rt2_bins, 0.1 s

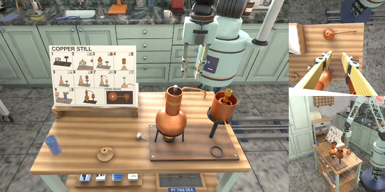R 556 123 252, 0 1 -100, -60 80 1, 42. Base. Camera 1178 471 702, -52 -55 -65, -73 69 0

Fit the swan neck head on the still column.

0 125 113 115 128 128 138 194 128 128 128
